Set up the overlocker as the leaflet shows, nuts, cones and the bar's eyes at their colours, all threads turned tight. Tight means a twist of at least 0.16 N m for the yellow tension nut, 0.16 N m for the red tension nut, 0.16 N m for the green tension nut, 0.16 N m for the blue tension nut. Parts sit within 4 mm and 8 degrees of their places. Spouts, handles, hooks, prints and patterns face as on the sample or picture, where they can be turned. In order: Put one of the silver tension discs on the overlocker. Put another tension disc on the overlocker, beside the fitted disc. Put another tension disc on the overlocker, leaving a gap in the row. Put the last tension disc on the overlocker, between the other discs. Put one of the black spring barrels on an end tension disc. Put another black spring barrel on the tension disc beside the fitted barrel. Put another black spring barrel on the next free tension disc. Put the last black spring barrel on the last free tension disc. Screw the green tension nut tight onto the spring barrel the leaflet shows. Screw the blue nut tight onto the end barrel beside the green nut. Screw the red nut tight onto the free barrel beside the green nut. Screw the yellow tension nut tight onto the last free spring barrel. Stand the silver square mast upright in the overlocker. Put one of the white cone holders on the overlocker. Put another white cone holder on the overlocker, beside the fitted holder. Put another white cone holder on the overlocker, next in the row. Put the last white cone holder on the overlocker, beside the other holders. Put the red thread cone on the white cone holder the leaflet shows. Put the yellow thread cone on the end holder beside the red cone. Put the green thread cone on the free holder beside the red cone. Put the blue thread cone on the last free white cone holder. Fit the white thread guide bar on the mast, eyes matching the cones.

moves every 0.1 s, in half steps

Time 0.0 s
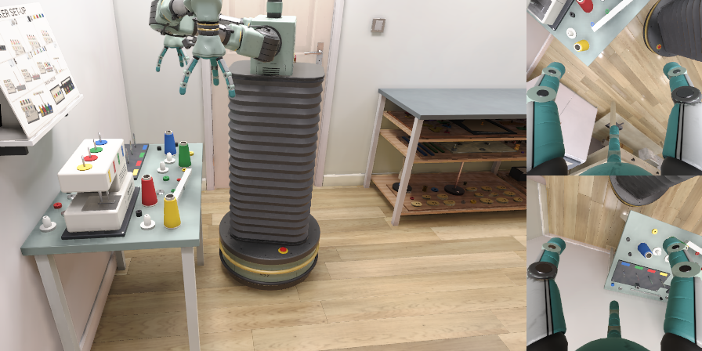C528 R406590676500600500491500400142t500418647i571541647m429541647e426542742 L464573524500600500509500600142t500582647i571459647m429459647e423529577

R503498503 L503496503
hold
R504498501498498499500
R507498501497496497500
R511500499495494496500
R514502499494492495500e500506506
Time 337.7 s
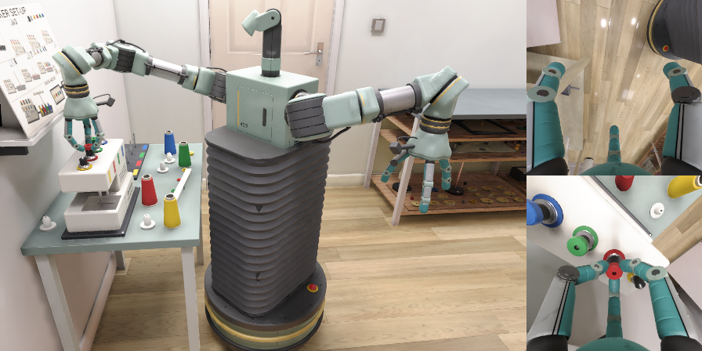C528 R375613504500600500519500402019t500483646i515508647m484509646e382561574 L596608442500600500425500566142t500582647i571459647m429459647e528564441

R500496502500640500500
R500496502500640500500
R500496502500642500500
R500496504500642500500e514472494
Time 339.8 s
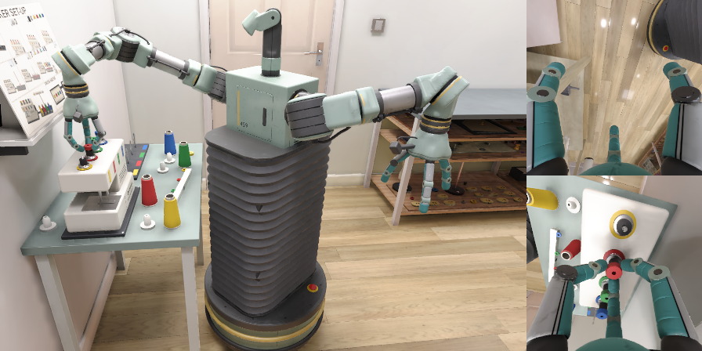C528 R375613504500600500400500508025t500479646i518510647m482510647e386552574 L596608442500600500425500566142t500582647i571459647m429459647e528564441

R500498504500360500500
R502498502500358500500t500499500i502501500m499501500
R500498502500358500500m499501500
R500498502500358500500t500499500
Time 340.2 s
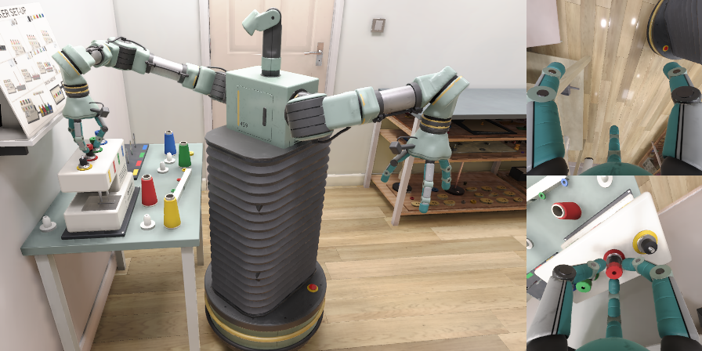C528 R375613504500600500425500434028t500478646i520511647m480511647e383559574 L596608442500600500425500566142t500582647i571459647m429459647e528564441

R500498502500360500500i501501500
R500498504500360500500
R500498504500360500500
R500498504500358500500e490552486
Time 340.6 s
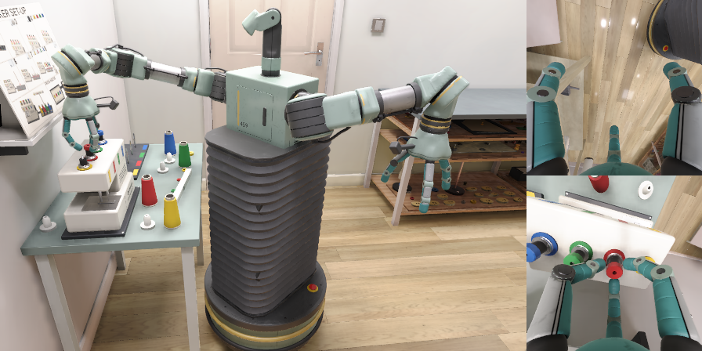C528 R375613504500600500495500400030t500477646i520511647m480511647e381566574 L596608442500600500425500566142t500582647i571459647m429459647e528564441

R502498502500358500500
R502498502500358500500
R502498502500358500500
R500498502500358500500
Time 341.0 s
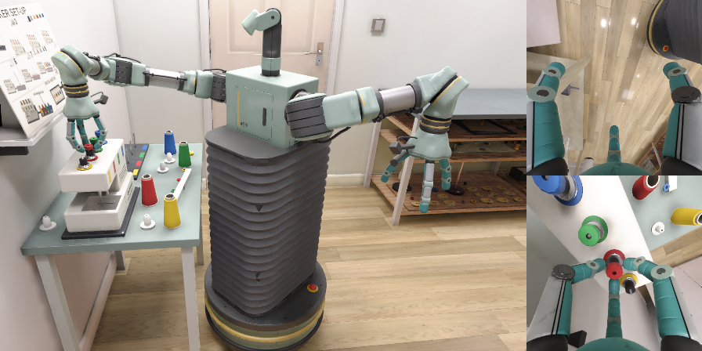C528 R375613504500600500569500427030t500477646i520511647m480511647e380573572 L596608442500600500425500566142t500582647i571459647m429459647e528564441

R500498502500358500500e500528490
R500498502500360500500e502510492
R500498502498360500500e502500496
R502498504500366500500e502500496
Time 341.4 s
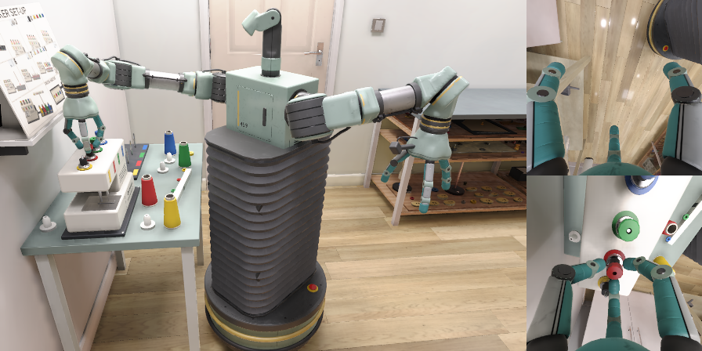C528 R375613504500600500600500498030t500477646i520511647m480511647e379576571 L596608442500600500425500566142t500582647i571459647m429459647e528564441

R502498504500402500500
hold
R500498502
R500498502
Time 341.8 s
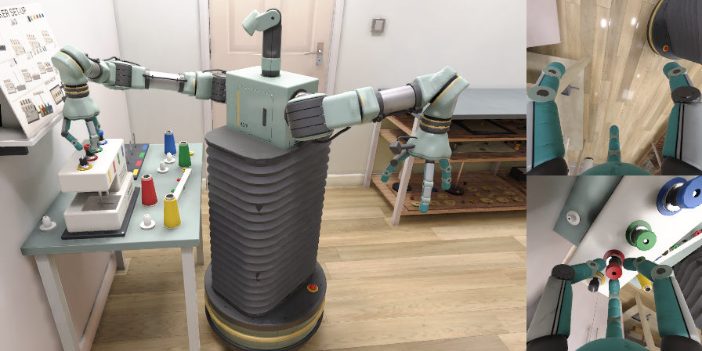C528 R375613504500600500595500531030t500477646i520511647m480511647e379576571 L596608442500600500425500566142t500582647i571459647m429459647e528564441

hold
R500498502498500500500
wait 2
R502498504500500500500
hold
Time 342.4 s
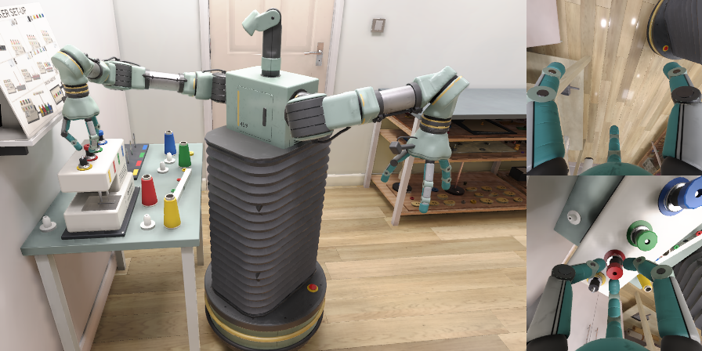C528 R375613504500600500595500531030t500477646i520511647m480511647e379576571 L596608442500600500425500566142t500582647i571459647m429459647e528564441

Rt500504500i495498500m505498500
R500496504500502500500
R500496504t500504500i495497500m505497500
R500496504500504500500t500504501i495497500m502499500
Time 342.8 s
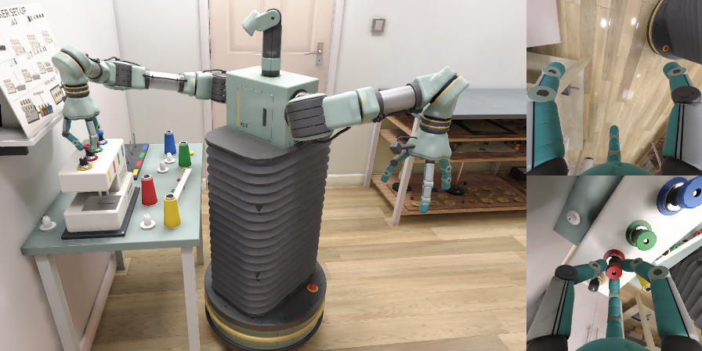C528 R375613504500600500595500530023t500480646i516510647m483510647e379576571 L596608442500600500425500566142t500582647i571459647m429459647e528564441

R500496504500526500500t500499500i495497499m500500499
R500496504500568500500t500503499i496497498m505497498
R502498502500608500500t500507496i490495494m512493494
R500496502500632500500t500510495i489494493m514491493
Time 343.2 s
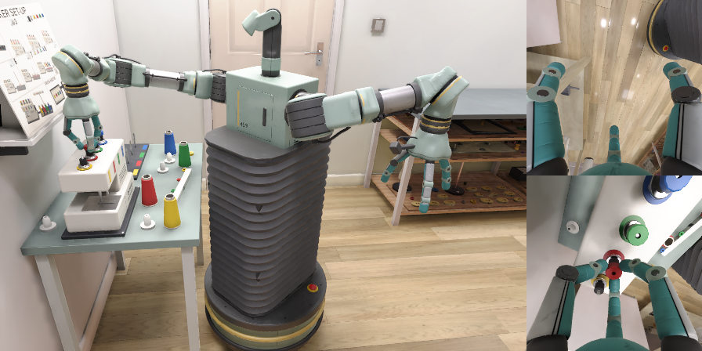C528 R375613504500600500600500502021t500481647i515508647m484510647e380573572 L596608442500600500425500566142t500582647i571459647m429459647e528564441

R500496502500640500500t500509496i489494494
R500496504500640500500t500510496i487494493m514492493
R500496504500640502500t500511495i485493492m515491492
R500496504500640502500t500512495i484492491m516490491
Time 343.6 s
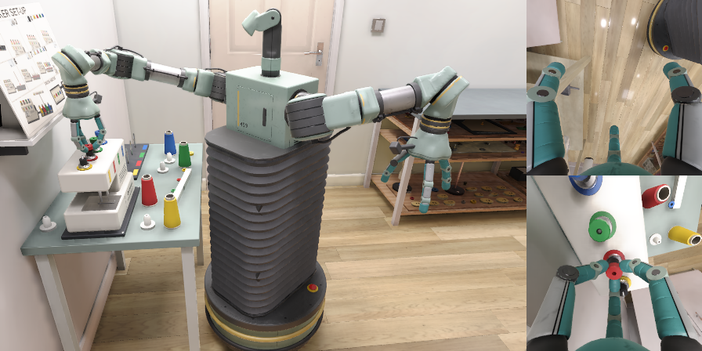C528 R375613504500600500572500430019t500482646i515508646m485510647e381566574 L596608442500600500425500566142t500582647i571459647m429459647e528564441

R500496504500642500500m516489491
R500496504498642500500
R500496504498642500500
R502496504500642500500
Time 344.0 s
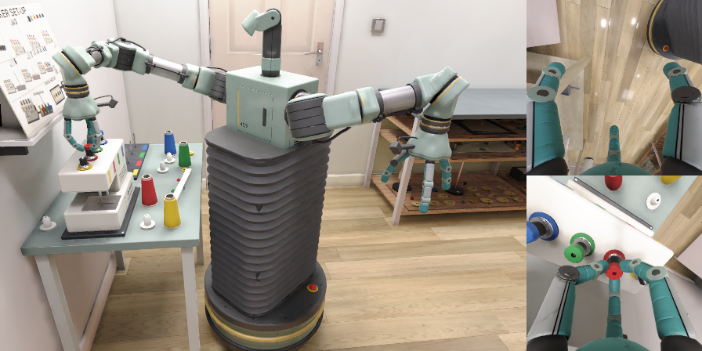C528 R375613504500600500500500400019t500482646i515508646m485509647e383558575 L596608442500600500425500566142t500582647i571459647m429459647e528564441

R500496504500640500500
R500496504500640500500
R500496504500640500500e514474492
R500496504500642500500e508488492
